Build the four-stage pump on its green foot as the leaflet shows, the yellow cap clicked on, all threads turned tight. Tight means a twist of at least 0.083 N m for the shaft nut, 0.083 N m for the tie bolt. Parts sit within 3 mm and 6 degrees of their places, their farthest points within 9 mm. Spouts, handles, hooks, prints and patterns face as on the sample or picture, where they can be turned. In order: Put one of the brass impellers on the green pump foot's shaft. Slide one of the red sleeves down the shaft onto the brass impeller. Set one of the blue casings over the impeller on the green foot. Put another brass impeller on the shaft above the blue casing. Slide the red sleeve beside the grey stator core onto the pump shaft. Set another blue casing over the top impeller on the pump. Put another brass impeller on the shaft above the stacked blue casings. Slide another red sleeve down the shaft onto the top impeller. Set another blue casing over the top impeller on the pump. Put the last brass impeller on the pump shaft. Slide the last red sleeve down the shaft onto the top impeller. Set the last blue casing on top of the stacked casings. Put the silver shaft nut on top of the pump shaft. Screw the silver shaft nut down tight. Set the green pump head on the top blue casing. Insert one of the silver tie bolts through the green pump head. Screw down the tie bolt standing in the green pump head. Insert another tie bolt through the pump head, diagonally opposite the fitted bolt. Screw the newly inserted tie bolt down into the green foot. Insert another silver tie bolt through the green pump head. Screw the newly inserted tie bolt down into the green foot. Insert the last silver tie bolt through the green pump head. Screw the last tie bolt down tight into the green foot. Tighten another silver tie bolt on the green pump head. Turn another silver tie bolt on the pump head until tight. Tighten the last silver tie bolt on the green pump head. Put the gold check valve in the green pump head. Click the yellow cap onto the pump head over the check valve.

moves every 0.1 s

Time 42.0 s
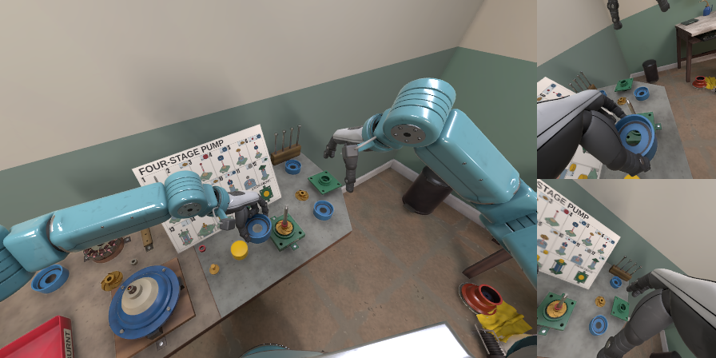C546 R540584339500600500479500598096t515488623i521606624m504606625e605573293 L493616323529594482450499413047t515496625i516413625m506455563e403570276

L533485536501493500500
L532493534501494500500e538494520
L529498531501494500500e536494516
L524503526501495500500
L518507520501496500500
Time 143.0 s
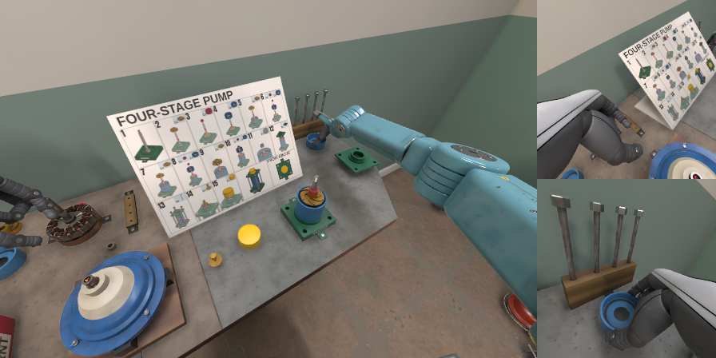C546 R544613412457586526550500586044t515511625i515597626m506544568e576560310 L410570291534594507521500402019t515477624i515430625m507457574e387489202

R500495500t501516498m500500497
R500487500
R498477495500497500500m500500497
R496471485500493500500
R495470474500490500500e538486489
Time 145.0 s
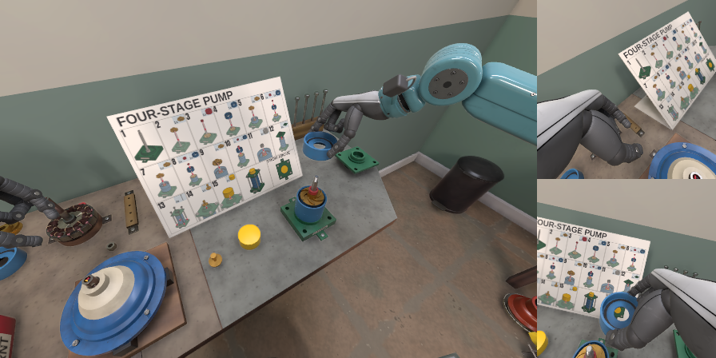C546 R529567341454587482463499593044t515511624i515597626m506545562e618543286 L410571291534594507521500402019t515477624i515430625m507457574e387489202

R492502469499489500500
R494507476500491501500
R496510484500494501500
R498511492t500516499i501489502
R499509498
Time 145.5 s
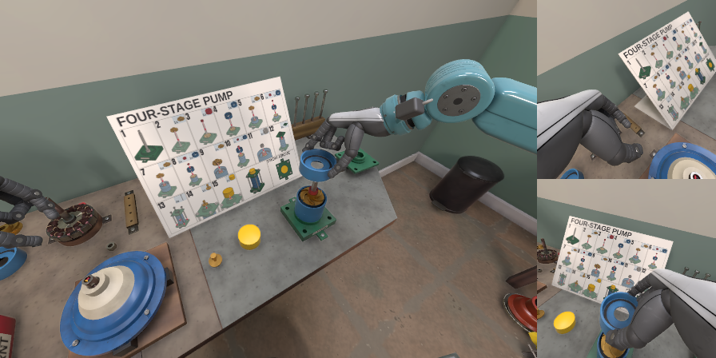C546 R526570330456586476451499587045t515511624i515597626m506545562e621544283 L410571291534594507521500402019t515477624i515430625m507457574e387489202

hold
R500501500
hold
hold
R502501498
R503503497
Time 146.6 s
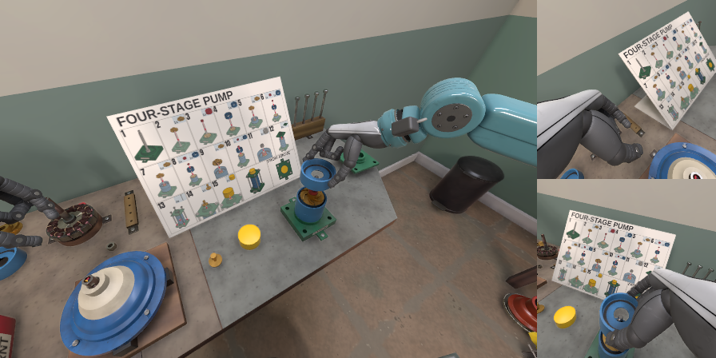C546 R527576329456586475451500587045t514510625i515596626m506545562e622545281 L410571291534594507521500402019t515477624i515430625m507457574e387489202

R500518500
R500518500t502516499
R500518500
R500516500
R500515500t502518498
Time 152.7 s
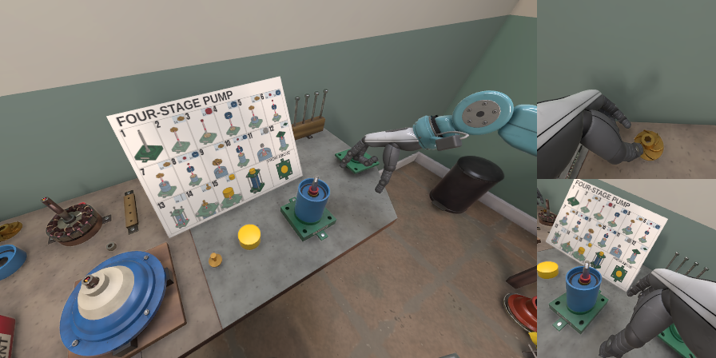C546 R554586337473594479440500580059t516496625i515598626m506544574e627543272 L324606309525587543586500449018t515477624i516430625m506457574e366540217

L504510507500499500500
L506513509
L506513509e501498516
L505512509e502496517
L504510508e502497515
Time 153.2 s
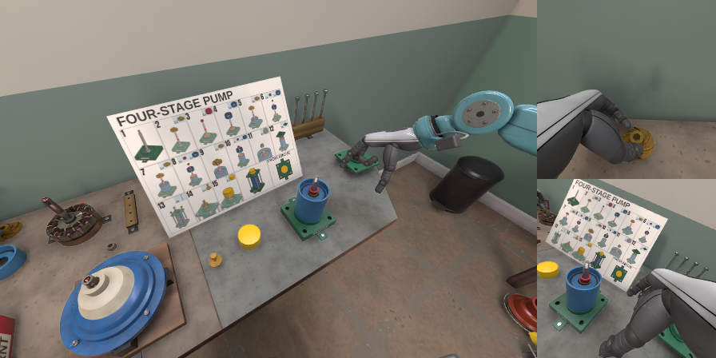C546 R554586337473594479440500580059t516496625i515598626m506544574e628543272 L327613314525587543587500450018t515477624i516430625m506457574e367539224

L503509505e502498511
L502506504e502498508
L501503502
hold
L500501500
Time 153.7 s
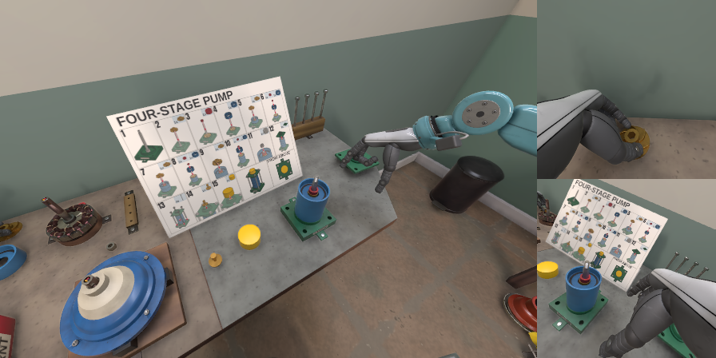C546 R554586337473594479440500580059t516496625i515598626m506544574e627543272 L328615315525587543587500450018t515477624i516430625m506457574e367538227

Lt500496500i500502500
Lt500494500i500504500
hold
Lt499495500i499504500
Lt499495500i499499500
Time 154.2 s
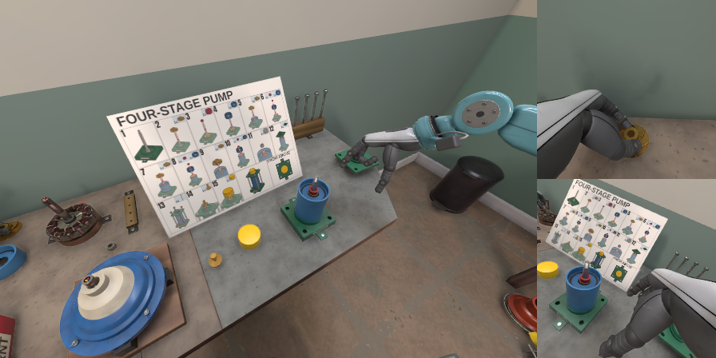C546 R554586337473594479440500580059t516496625i515598626m506544574e627543272 L328615315525587543587500450010t516471625i515434625m506457574e367538227

L500500500
Lt500495500
Lt500495500
Lt500495500
Lt500495498i501507499
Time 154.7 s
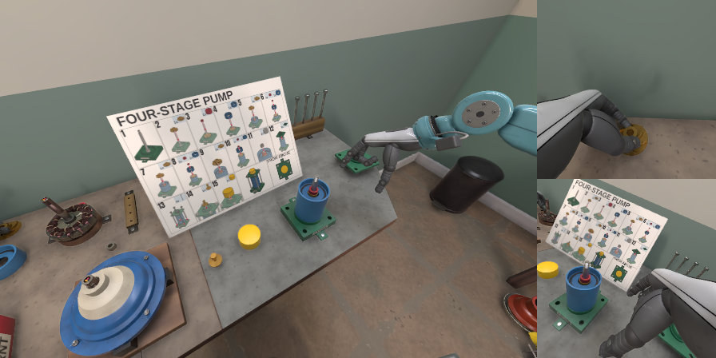C546 R554586337473594479440500580059t516496625i515598626m506544574e627543272 L328615315525587543587500450007t516466625i515431626m506457574e367538227

Lt500491496i502513497m501500497
Lt500489495i502516496
Lt500493498i501509498m500500497
Lt500494499i501506499m500500497
Lm500500497
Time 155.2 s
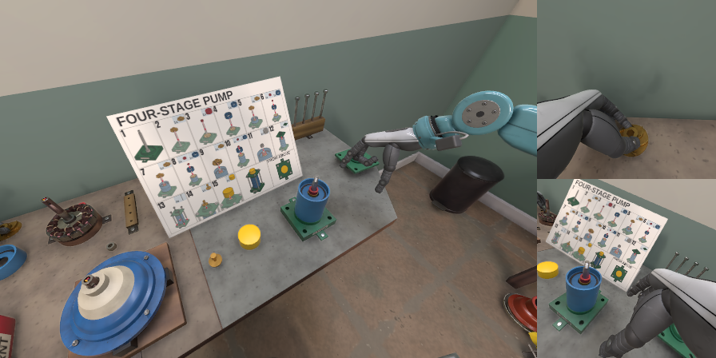C546 R554586337473594479440500580059t516496625i515598626m506544574e627543272 L328615315525587543587500450006t516466624i515433625m506457570e367538227

Lt500494498m500500497
Lm500500497
hold
L500496500m500500497
L500488500e500491497
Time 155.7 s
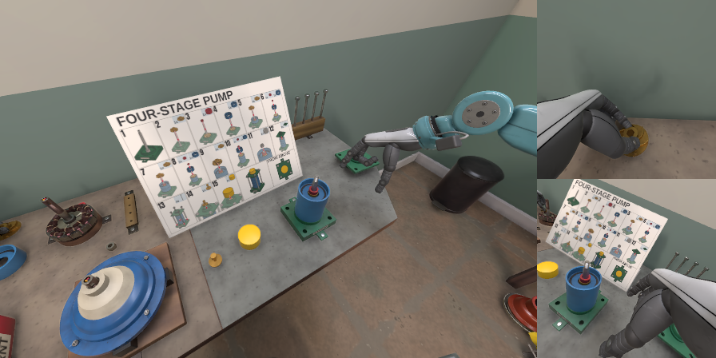C546 R554586337473594479440500580059t516496625i515598626m506544574e628543272 L328614315525587543587500450006t515466624i516433625m506457566e367538227

L505479498e499484492
Re500500500 L512473496500502500500m500499498e499481485
Re500501500 L519472493500503500500t501493498i501507498e498486476
L524475491500504500500t501491498i501509498
L525479491500504500500t501490497i501510497m500499499
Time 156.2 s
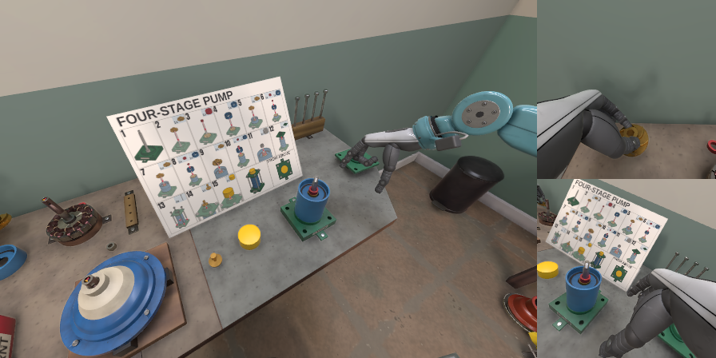C546 R554586337473594479440500580059t516496625i515598626m506544574e627544272 L336601312526587542585500447007t515466624i516433625m506456564e367532217

L524482492500503499500t501488496i501511497
L521485494500503499500t502487495i502513496
L517488496500503500500t502485495i502514496
L511492497
L505496498
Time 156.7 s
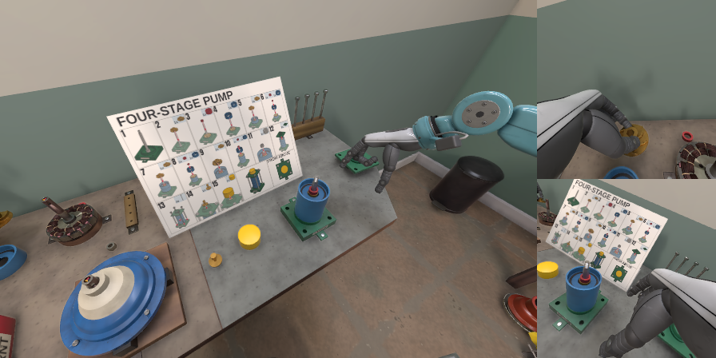C546 R554586337473594479440500580059t516496625i515598626m506544574e627544272 L345595310528587541582500443006t516466624i516434625m506455563e366540206

hold
hold
hold
hold
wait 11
L508501493e505538486
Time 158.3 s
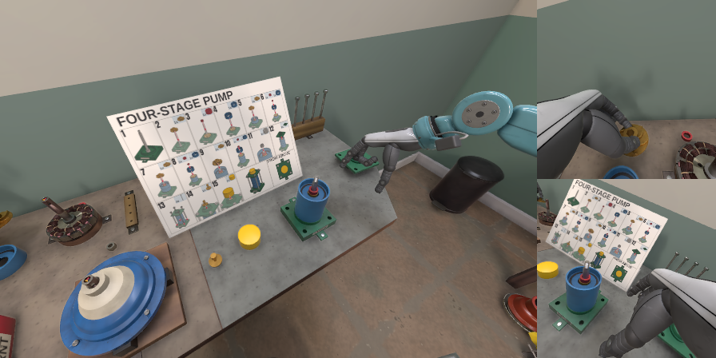C546 R554586337473594479440500580059t516496625i515598626m506544574e627544272 L345595309528587541582500443006t516466624i515434625m506455563e366541205

L517503487501498499500e510561478
L529503483501497499500e514557478
L534502478500497500500
L543498481501499500500
L549495487501502499500
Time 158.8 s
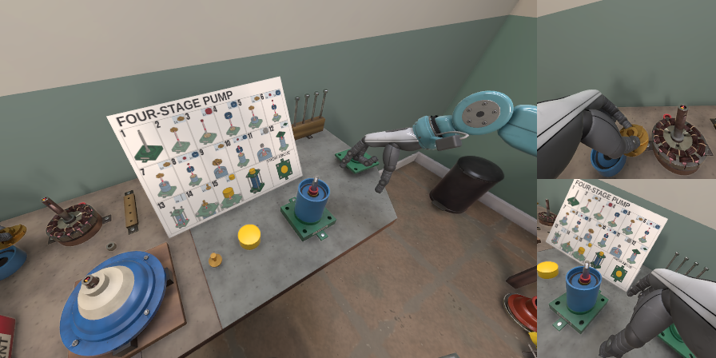C546 R554586337473594479440500580059t516496625i515598626m506544574e627544272 L363596300527586544584501446006t516466624i515434625m506455563e373566194

L552492496501506498500
L553490504501509498500e497495504
L553488510501511499500e491485512
L552487513501512499500e487476517
L548487514501511498500e486471520
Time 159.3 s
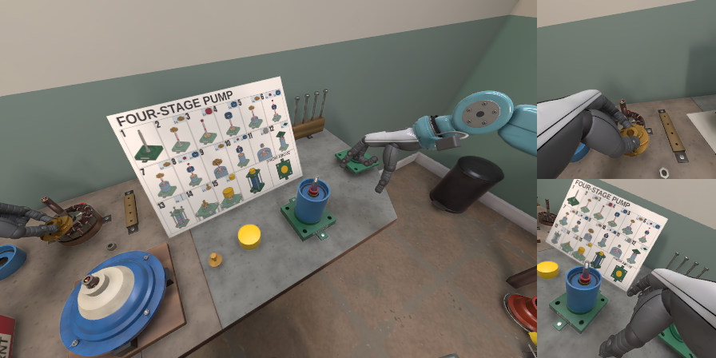C546 R554586337473594479440500580059t516496625i515598626m506544574e627544272 L390590304536584540574500433006t516466624i515434625m506455563e371562197

L544488513501511498500e487463523
L537490510501509499500e491468523
L529492507501507499500e497493518
L524493507500506499500e502520517
L524493507500506499500
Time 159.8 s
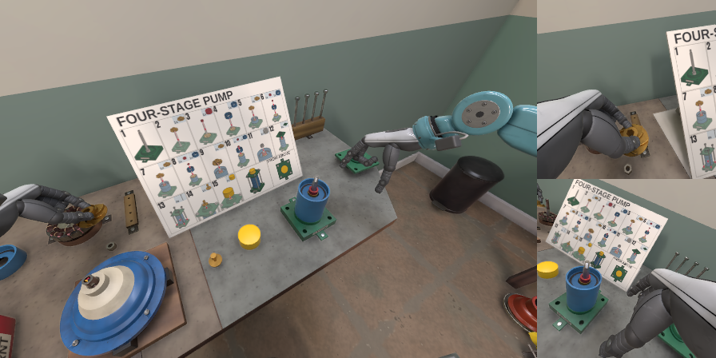C546 R554586337473594479440500580059t516496625i515598626m506544574e628544272 L407585308543583535564500423006t516466624i515434625m506455563e368555207

L528491508501506500500
L538489509501509500500
L547486511500511500500
L551484511500511500500
L552482510500511501500
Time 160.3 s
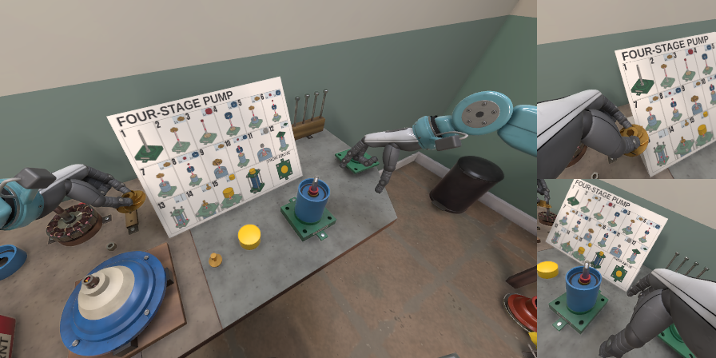C546 R554586337473594479440500580059t516496625i515598626m506544574e627544272 L430579313548583528550500414006t516466624i515434625m506455563e374571227

L552482508500512502500
L553482508499511502500e523500555
L553483508499510501500e525495553
L553484508499510501500
L553487507500509501500
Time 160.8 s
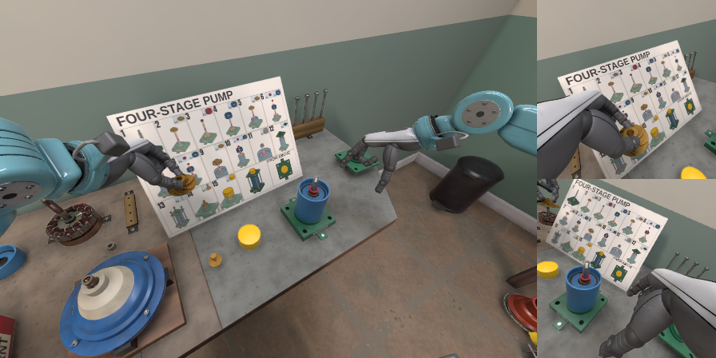C546 R554586337473594479440500580059t516496625i515598626m506544574e627544272 L458570317549585517533500405006t516466624i515434625m506455563e387572255

L553489508500507501500
L554491508500505501500
L554493509500504501500
L554496509500503501500
L554498509500502500500e541487526
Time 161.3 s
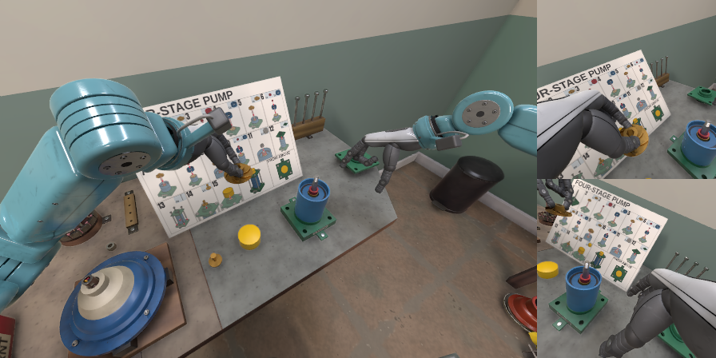C546 R554586337473594479440500580059t516496625i515598626m506544574e627544272 L486567322548587513525500403006t516465624i515434625m506455563e409569276

L555500509e535477524
L554501510t501486496i502515496e530467522
L551501510e530467518
L547501509e534477513
L542501508e535488509
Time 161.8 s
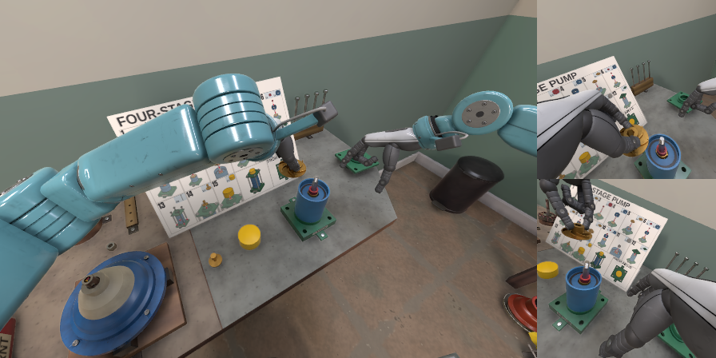C546 R554586337473594479440500580059t516496625i515598626m506544574e627544272 L513568327548587512524500403006t516466624i515434625m506455563e427556287

L536503507e530488506
L529506506e521485505
L521509504e513487503
L511511502e505493501
L503510501e500497500
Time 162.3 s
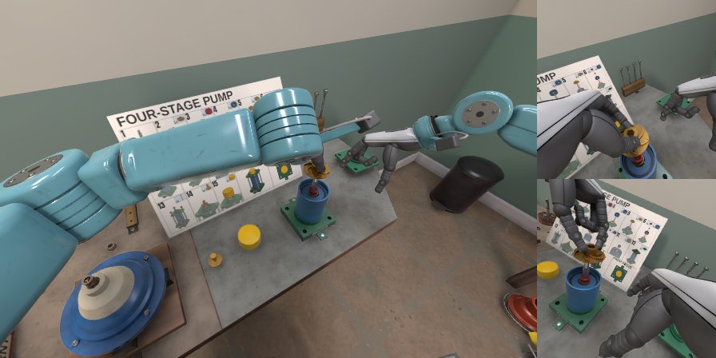C546 R554586337473594479440500580059t516496625i515598626m506544574e627544272 L525572330549586513525500403006t516466624i515434625m506455563e437550289

R500500500 L500506499
hold
L500500500
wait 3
L500500500500502501500e498496501
L500501499500504501500e495492501
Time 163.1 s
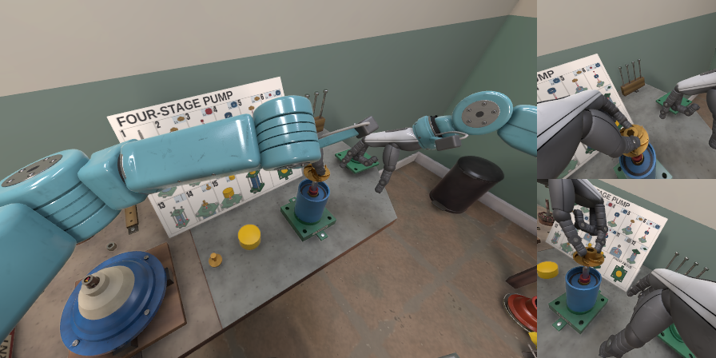C546 R554586337473594479440500580059t516496625i515598626m506544574e627544272 L525573330549587512523500403006t516466624i515434625m506455563e437549289

L500501499500505501500e493492500
L500501498500506501500e494492500
L501500499500505501500
L501501499500504501500
L500504500
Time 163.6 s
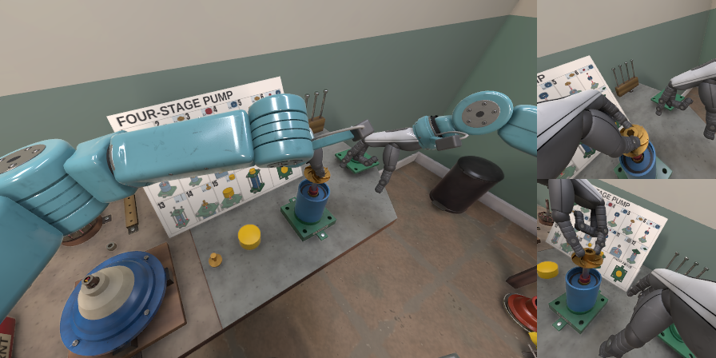C546 R554586337473594479440500580059t516496625i515598626m506544574e627544272 L525574329548587508515501401006t516466624i515434625m506455563e434546289

L500507499
L500510500
L500512500
L499513500
L500514500
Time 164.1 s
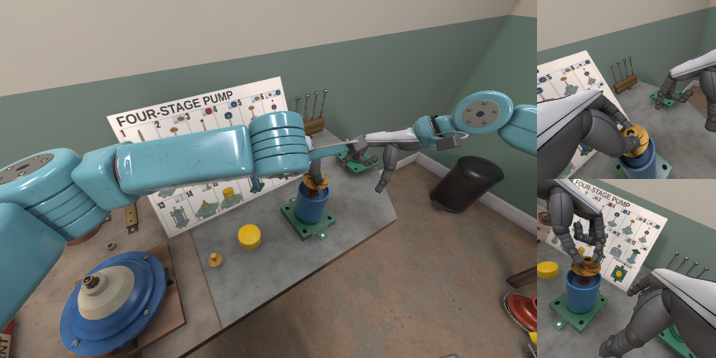C546 R554586337473594479440500580059t516496625i515598626m506544574e627544272 L525579329548588508514501401006t516466624i515434625m506455563e434550289

L500513500
L500511500
L500509500
L500507500
L500504500
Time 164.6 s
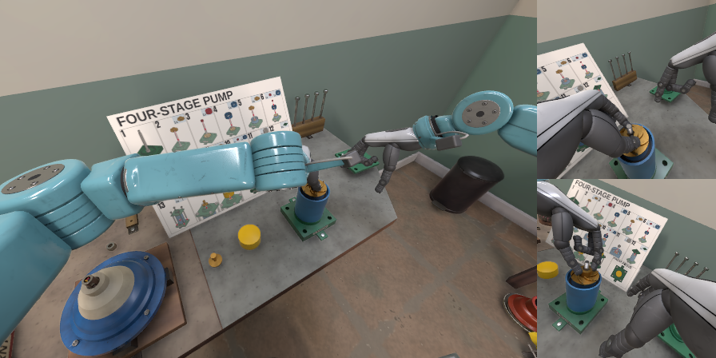C546 R554586337473594479440500580059t516496625i515598626m506544574e627544272 L525585329548587508514501401006t516466624i515434625m506455563e434553288

hold
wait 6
Lt500493498i501507498
Lt501500500i500501500
Lt500501500i500499500
Lt500502500i500498500
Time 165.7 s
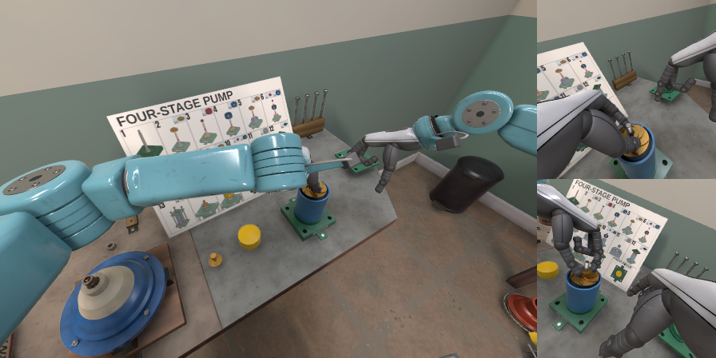C546 R554586337473594479440500580059t516496625i515598626m506544574e627544272 L525585329548588508514501401008t516468625i515433625m506455563e434553288

Lt500502500i500498500
Lt500502500i500497500
Lt499510500i500494500m500501504
Li500495500m500500506
Li500498500m500500506
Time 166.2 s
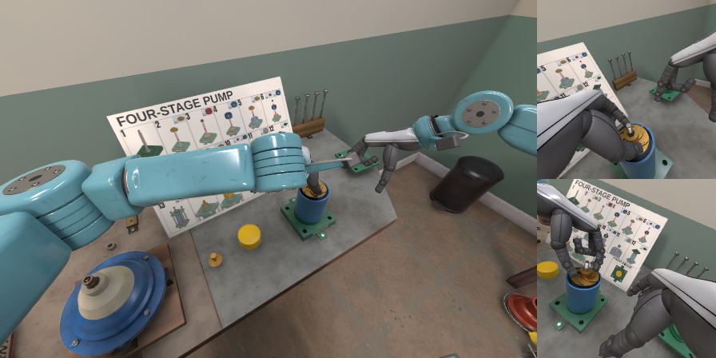C546 R554586337473594479440500580059t516496625i515598626m506544574e627544272 L525585329548587508514501401020t515477625i515427625m506456567e434553288

Li500501500m500500506
R499500505 L497496500m500501505e497494501
R497500513 L492488499m500501504
R495500520e491502517 L484480498m500500502
R495500526 L475475497m500500502
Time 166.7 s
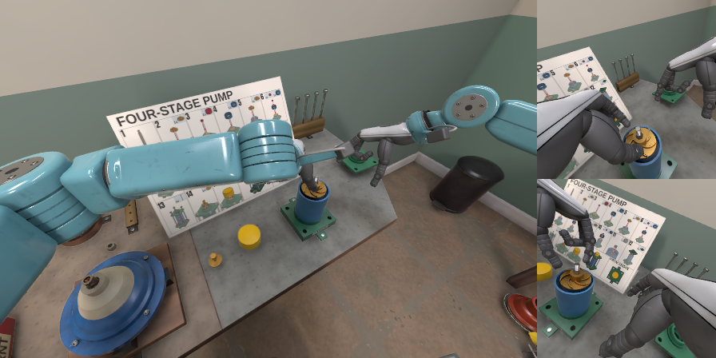C546 R552586343473594479440500580059t516496625i515598626m506544574e625545276 L520579328548587508514501401021t515478625i515428625m506456573e430550288

R495500527 L466474494500502501500t500497500i500502500
R495501524 L458477491500504503500t500493499i500506499m500500499
R496500517 L453480489501506504500t500497500i500502500m499500500e455487487
L451482488502507505500t500501500e453486483
L450484488502507505500m500500501e453488479
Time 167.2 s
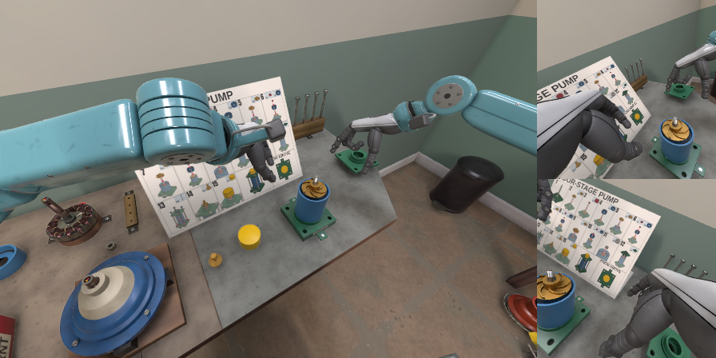C546 R551586352473594479440500580059t516496625i515598626m506544574e620546284 L497568323543590506506504400017t515475624i515430625m506457574e410544282

R500500500 L449485489501507505500i500499500
L448487491501507506500
L448489494501508506500
L448491496501508506500
L447494498501507505500
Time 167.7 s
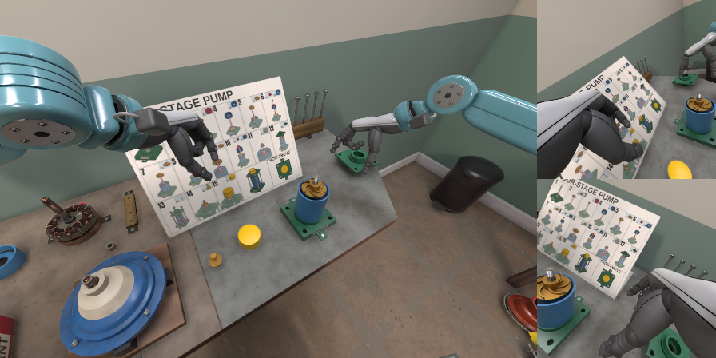C546 R551586352473594479440500580059t516496625i515598626m506544574e620546284 L472562319535593503493506400019t515477625i515430625m506456574e387540267

L447496499502507505500e469496462
L447497501502507505500
L446498502502507506500
L446499503502508506500
L446499504502508506500
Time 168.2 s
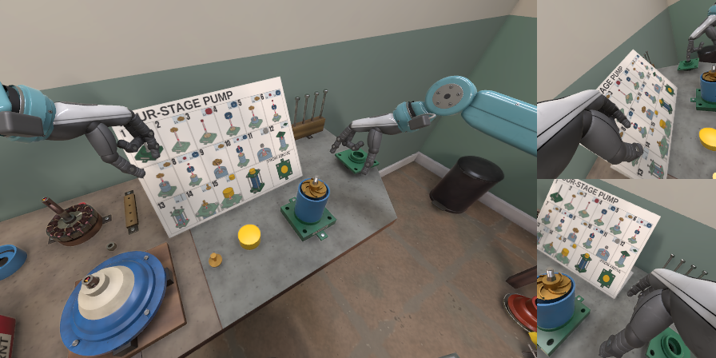C546 R551586352473594479440500580059t516496625i515598626m506544574e620547284 L441561319526596503478509403019t515477625i515430625m506456574e374540247

L446500504501507506500
L447500504502507506500
L447500504502507505500
L446500504502507505500
L446500504502508506500
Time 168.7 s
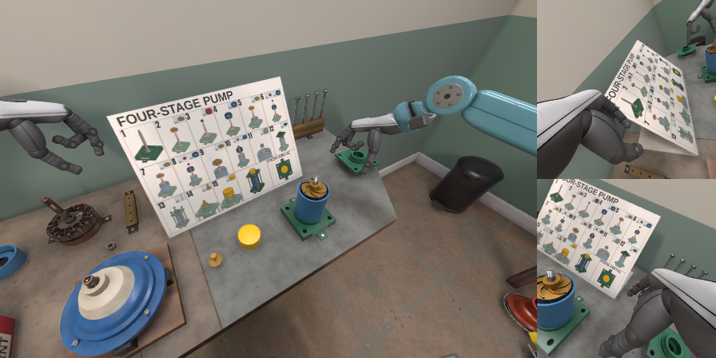C546 R551586352473594479440500580059t516496625i515598626m506544574e620547284 L415561321519598503466509406019t515477625i515430625m506456574e369541235

L446501504502508506500
L447501504502507506500e498496494
L447502504502507506500
L447504505502508507500
L450511506502509507500
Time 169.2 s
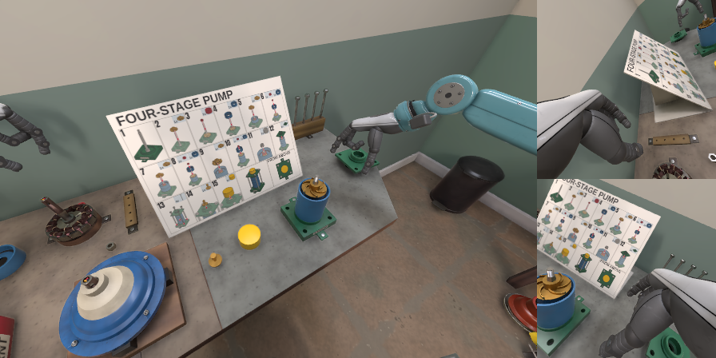C546 R551585351473594479440500580059t516496625i515598626m506544574e620546284 L384562323508600505451508413019t515477625i515430625m506456574e369540234

L453519508502509507500
R500500500 L458528511502509508500
L466538513503510508500
L477545514503510508500
L486548514502508507500
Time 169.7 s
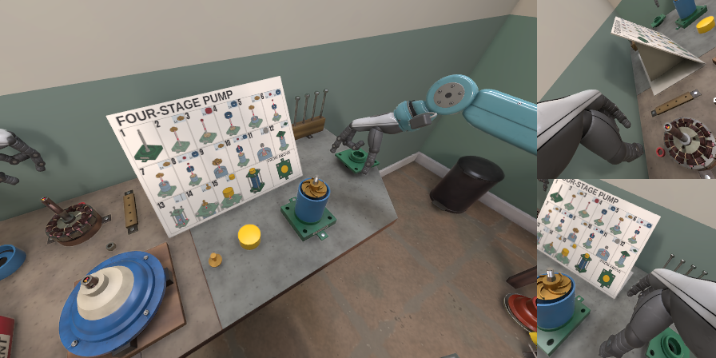C546 R551585351473594479440500580059t516496625i515598626m506544574e620546284 L366580329497600509436505423019t515477625i515430625m506456574e371545242

L494546513502507507500
L498543512502506506500
L500538511502505504500e507509511
L501532509501505503500e508507510
L501525507501504503500e507509509
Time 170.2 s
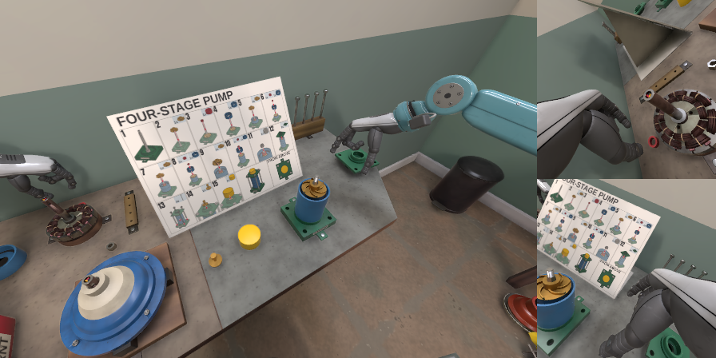C546 R551586352473594479440500580059t516496625i515598626m506544574e620546284 L364601334490599512428501430019t515477625i515430625m506456574e375552249

L501521506501503503500
L501514504
L500506502
L500501500
hold
hold
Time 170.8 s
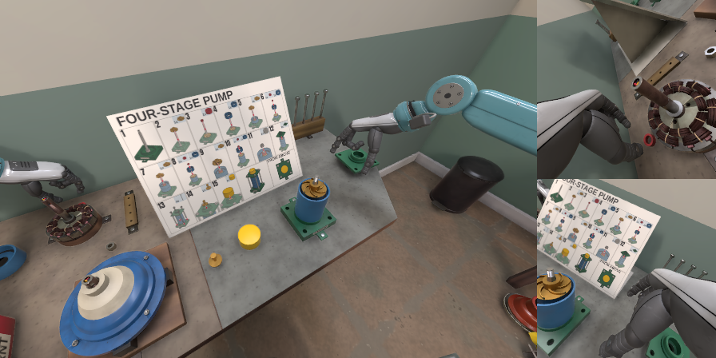C546 R551586352473594479440500580059t516496625i515598626m506544574e620546284 L364605336488598513427500432019t515477625i515430625m506456574e377555251

L500506500
L500513501
L500518501
L500518501
L500516500
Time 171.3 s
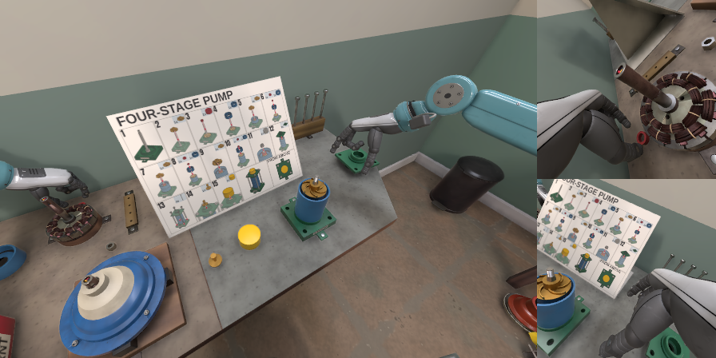C546 R551586352473594479440500580059t516496625i515598626m506544574e620546284 L364612336488598513427500432019t515477625i515430625m506456574e378557252

L500513500
L500511500
L500509501
hold
hold
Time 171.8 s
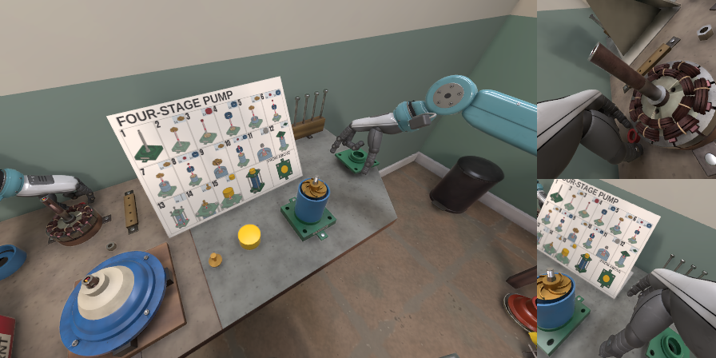C546 R551586352473594479440500580059t516496625i515598626m506544574e620546284 L364617336488598513427500432019t515477625i515430625m506456574e380560253

hold
Lt500494500i500504500
hold
Lt500494500i500504500
Lt500495500i500504500
Lt500495500i500504500
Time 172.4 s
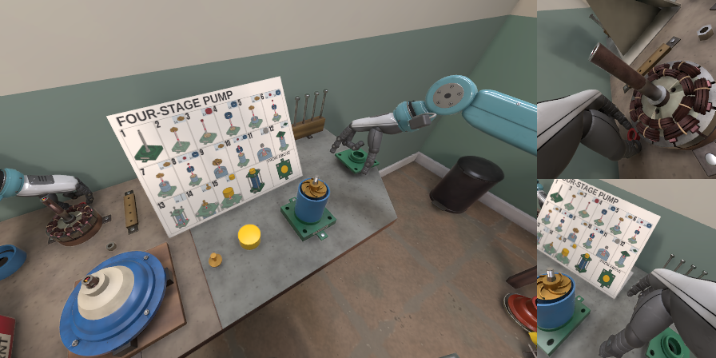C546 R551586352473594479440500580059t516496625i515598626m506544574e620546284 L364617336488598513427500432011t515471625i516434625m506456574e380560253

Lt500495500i500504500
Lt500498500i500501500
Lt501494498i501506498m500500499
Lt501489497i501510497m500500497
Lt501487496i501513496
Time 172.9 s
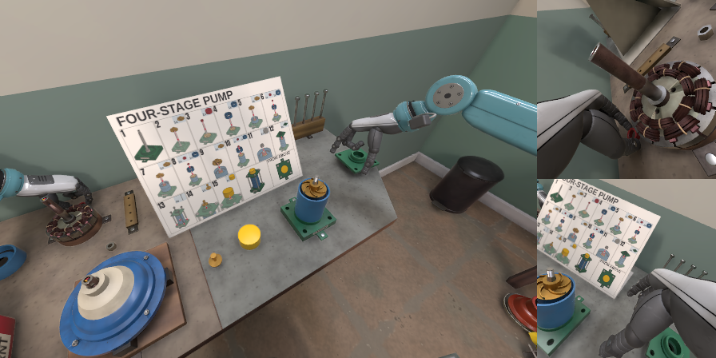C546 R551586352473594479440500580059t516496625i515598626m506544574e620546284 L364617336488598513427500432007t515469625i516436625m506456573e380560253

Lm500500497
Lt501487496i502513497m500500497
Lm500500497
Li502513496m500500497
hold
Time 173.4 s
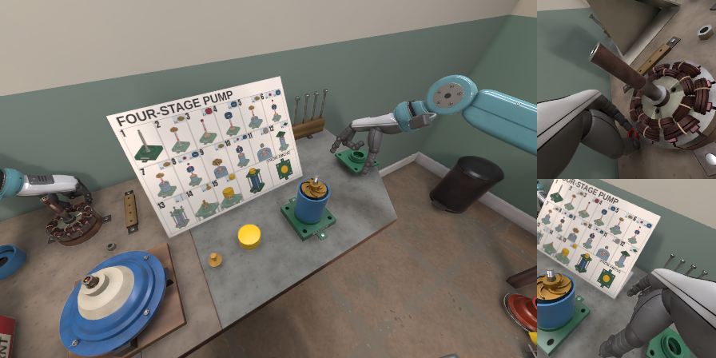C546 R551586352473594479440500580059t516496625i515598626m506544574e620546284 L364617336488598513427500432006t515468624i515437626m507456569e380560253

L500499500m500500497
L500491500
L500480500
L502469500t502486496i502512496m500500497
L505461501
